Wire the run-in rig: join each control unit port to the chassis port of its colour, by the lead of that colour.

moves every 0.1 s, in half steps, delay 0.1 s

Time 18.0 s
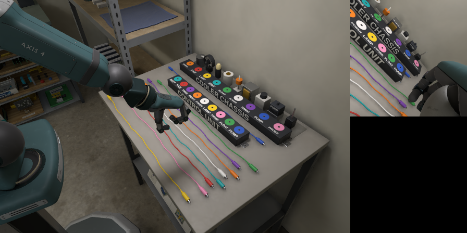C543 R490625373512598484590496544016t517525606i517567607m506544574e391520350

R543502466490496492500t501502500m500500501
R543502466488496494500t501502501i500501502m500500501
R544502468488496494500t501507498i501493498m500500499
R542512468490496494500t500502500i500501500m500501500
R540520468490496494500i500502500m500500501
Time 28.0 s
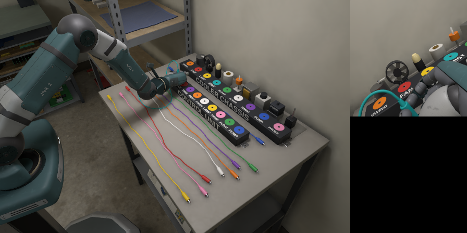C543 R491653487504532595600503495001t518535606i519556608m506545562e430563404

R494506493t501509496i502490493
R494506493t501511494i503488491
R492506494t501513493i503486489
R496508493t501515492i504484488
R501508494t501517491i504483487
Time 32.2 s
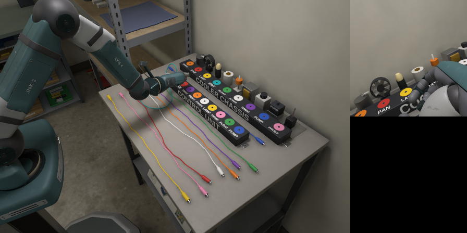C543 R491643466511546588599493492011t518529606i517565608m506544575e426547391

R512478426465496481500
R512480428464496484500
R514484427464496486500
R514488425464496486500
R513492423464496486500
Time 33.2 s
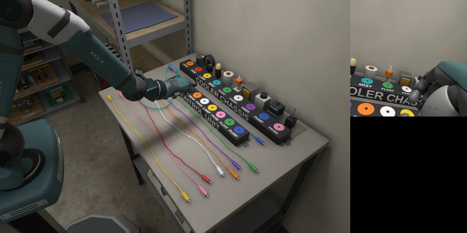C543 R498637426524586545593466515011t518529606i517565608m506544574e417530370

R515500421461492492500
R516498418461492492500
R516500416462492494500
R516498416462490496500
R516500414461490499500
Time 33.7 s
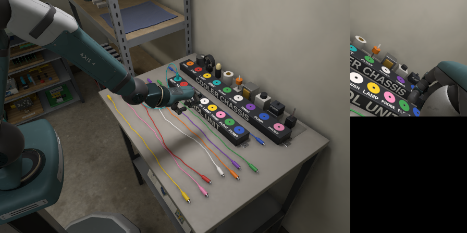C543 R502637405528595516589468533011t518529606i517565608m506544574e414527362

R518502414463490498500
R518512408463490498500
R519524401463490500500
R519538401466492504500
R519550403470496503500
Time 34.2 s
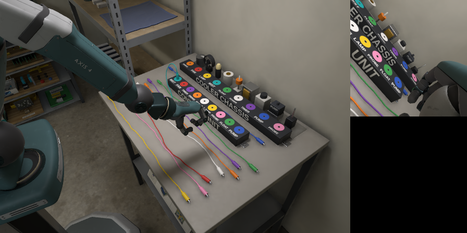C543 R506640381529595486585481550011t518529606i517565608m506544574e414526356

R518562406476498503500
R515566413480500502500
R512556428484500504500
R510544442488502503500
R507524466
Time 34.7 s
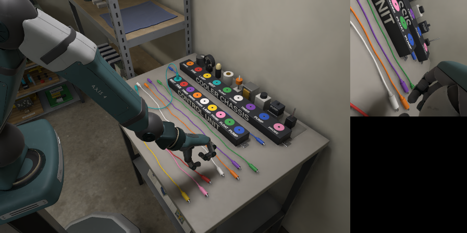C543 R510654358527591468584495554011t518529606i517565608m506544574e427532352

hold
hold
hold
R500500498
hold
hold
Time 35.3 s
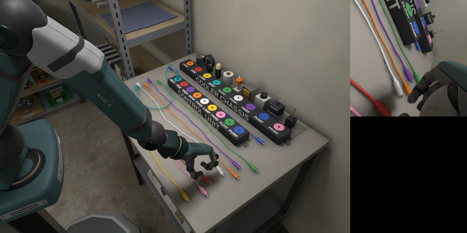C543 R511657354526590465584496554011t518529606i517565608m506544574e429534351

hold
R500518502498498500500
R500536502
R501546504
R499546504
R498538502
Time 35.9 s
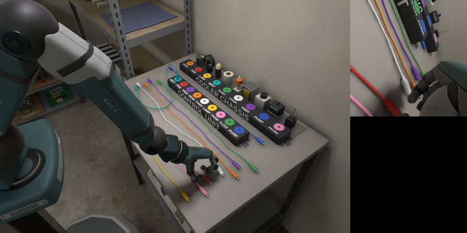C543 R511663354526590465584497555011t518529606i517565608m506544574e434537351

R500526500
R500512500
hold
R500504500500500500500t501504501i501495500
hold
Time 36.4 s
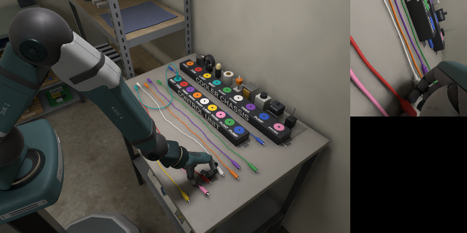C543 R511669354527590465584496555010t517529606i517565608m506544574e438541352

hold
R500506500i500495500
Rt500502500i500495500
hold
Rt501498500i500499500
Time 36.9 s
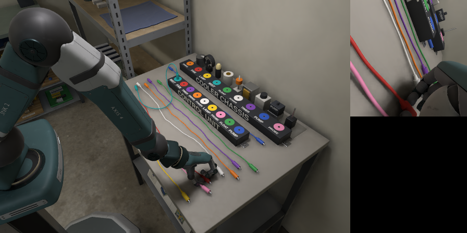C543 R511669354527590465584496555003t517533606i518559608m506544574e438541352

Rt502507496i502492496m500500498
Rt502515492i503486492m500500497
Rt503521489i504481488m500500497
Rt503520489m500500497
Rt503520488m500500497
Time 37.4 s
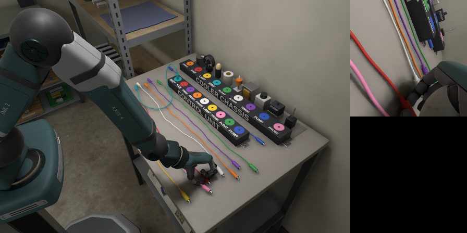C543 R511669355527590465584496555001t517535605i519557607m507544572e438541352

Ri504481487m500500497
Ri504480487m500500497
hold
Rt503520488m500500497
hold
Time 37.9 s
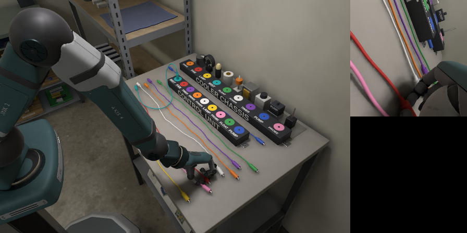C543 R511668355527590465584496555000t518535606i519557608m507544567e438541352

R498502500t503521487m500500497
R495488505502500500500
R494470512506504499500
R495452522516510496500t503520488m500501498
R495446532523516495500t502516491i503484490
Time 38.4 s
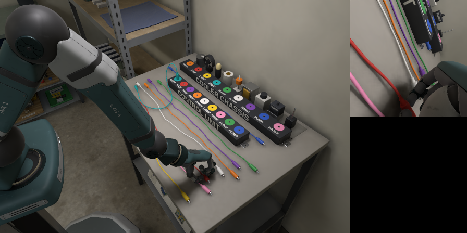C543 R510666356527590467584495554000t518535606i519557608m507544564e435539352

R497442540529520493500t501512494i502487493m500501498
R498442544534520494500t501510495i502489494m500501499
R496444546534520494500
R495448550536518494500
R495454559536516496500
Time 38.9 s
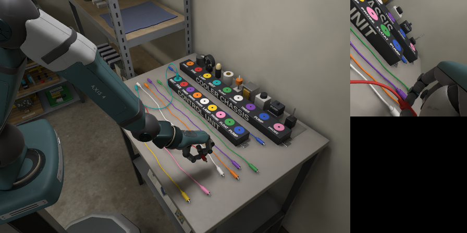C543 R509651367528595486591479536001t517535606i520556609m507545562e425531354

R494462565536514496500t502511494i500489492m500500501
R492468574538512497500t502513493i501487491
R492476582538510497500t502515492i501485490
R490486590539508499500t503517490i503483488
R489494599539504499500t503519489i504482487
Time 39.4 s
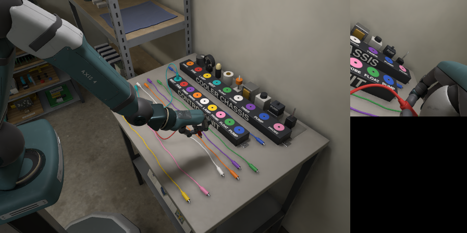C543 R508642383530595512593468516001t517535606i518556609m507545563e419528357

R488498603541504501500t503521487i504480485
R488498603540502503500i505480485
R488498603540502505500
R488500603540502505500
R488500601541502507500
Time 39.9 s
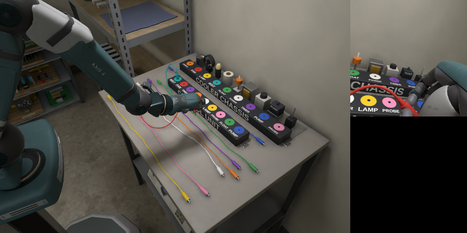C543 R505640411529584545594467499000t518536606i518556608m507545563e421531366

R489500599539500510500
R489500599539500510500
R489500599540500512500
R489500599538500514500
R489500597538500514500
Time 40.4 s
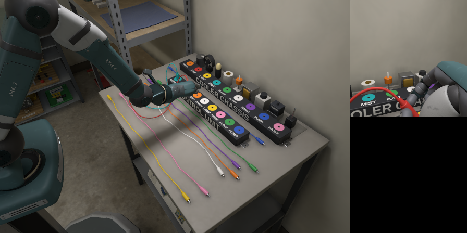C543 R503640438524566572597478488000t518536606i518556608m507545563e426538377

R489504597538498514500
R489508597536498514500t502518489i504481486
R491518594532498515500t503520488i505480485
R491526588528496514500
R492534574521496510500
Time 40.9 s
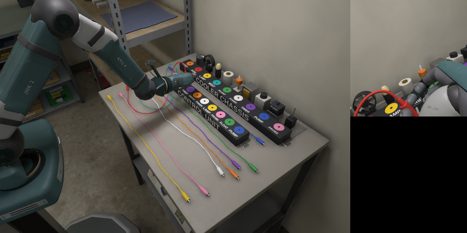C543 R500640464515542589599496485000t518536606i519556608m507545563e429547390

R494536555514496507500
R498524529507498505500
Rt502517490i504483487m500500499
Rt501513493i503486490m500500498
Rt501509496i502489493
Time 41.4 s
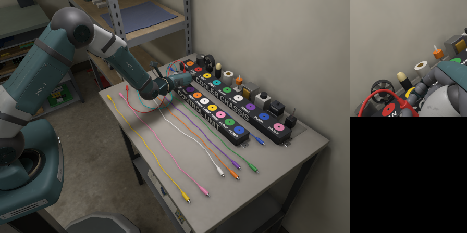C543 R499647476511533594599503487000t518536606i518556608m507545563e431557397

R500500498m499500500
Rm500500501
hold
R500500500
R500504500
